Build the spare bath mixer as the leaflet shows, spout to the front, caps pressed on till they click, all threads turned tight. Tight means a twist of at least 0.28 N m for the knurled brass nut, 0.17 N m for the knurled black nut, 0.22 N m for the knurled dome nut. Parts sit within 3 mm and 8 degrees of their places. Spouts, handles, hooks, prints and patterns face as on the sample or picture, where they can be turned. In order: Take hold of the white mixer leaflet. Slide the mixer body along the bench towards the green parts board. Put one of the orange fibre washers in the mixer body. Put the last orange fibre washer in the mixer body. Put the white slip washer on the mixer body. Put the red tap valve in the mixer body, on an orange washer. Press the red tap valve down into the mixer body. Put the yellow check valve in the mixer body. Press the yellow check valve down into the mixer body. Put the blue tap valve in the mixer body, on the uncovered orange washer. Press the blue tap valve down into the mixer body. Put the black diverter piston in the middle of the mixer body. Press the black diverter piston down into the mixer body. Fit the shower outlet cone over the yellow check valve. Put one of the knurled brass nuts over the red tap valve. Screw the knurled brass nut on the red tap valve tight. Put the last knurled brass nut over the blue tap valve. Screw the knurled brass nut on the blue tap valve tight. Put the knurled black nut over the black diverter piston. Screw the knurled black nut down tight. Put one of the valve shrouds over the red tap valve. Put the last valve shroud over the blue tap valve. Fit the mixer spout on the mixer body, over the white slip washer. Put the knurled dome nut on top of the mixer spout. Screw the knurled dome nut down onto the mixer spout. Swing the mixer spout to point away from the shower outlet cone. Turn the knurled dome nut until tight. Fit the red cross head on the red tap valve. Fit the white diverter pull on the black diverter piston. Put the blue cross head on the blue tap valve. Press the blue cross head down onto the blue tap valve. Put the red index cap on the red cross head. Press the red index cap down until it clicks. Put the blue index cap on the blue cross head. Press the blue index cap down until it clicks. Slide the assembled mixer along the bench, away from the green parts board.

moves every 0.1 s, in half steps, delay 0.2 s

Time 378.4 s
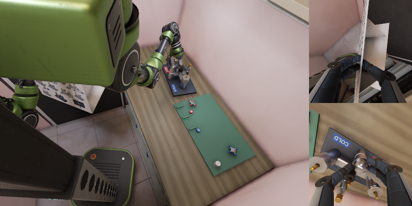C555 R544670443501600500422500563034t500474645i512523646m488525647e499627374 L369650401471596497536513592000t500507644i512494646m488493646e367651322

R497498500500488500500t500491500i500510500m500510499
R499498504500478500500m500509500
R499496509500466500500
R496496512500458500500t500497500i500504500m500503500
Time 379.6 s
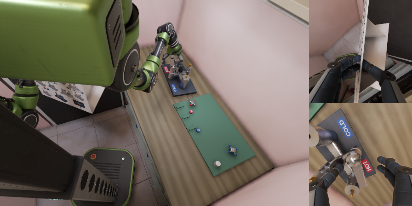C555 R540669448501600500401501512083t500449645i512549647m488550647e496631370 L369650401471596497536513592000t500507644i512494646m488493646e367651322

R479504512500456500500t500495500i500505500m500505500
R481512509502460501500
R486524502502466501500
R488530499502472501500m500502499
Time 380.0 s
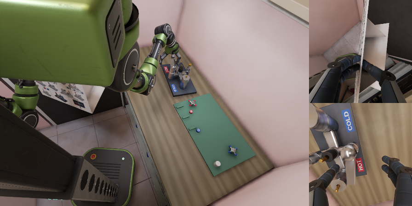C555 R537670451501600500401501485104t500439646i512560647m488560647e494633368 L369650401471596497536513592000t500507644i512494646m488493646e367651322

R488528496500480500500
R486516499500486500500
R479506502500488500500
R472500505500488500500
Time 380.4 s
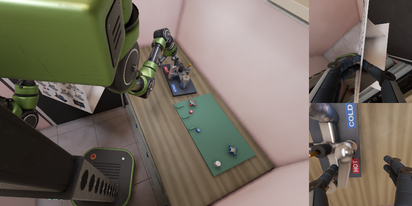C555 R534675451500600500405500469109t500436645i512562647m488563646e492636364 L369650401471596497536513592000t500507644i512494646m488493646e367651322

R462498502500486500500
R452498498500486500500
R448498490502484501500
R447498481500484500500t500503501
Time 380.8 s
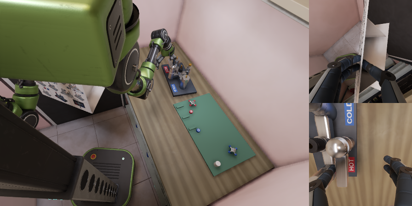C555 R530675452500600500407500463111t500434645i512562647m488563646e491636364 L369650401471596497536513592000t500507644i512494646m488493646e367651322

R450498474500484500500
R455498467500484500500
R460498464500484500500t500503501
R463498459500486500500t500503501
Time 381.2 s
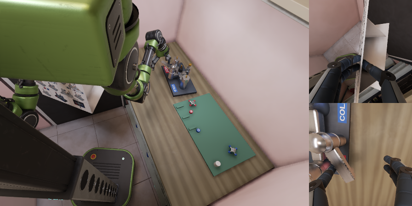C555 R521675449500600500411500454111t500435645i512562647m488563646e487640358 L369650401471596497536513592000t500507644i512494646m488493646e367651322

R470498453500486500500t500504501
R475498452500488500500
R483498456500488500500
R488498462500492500500
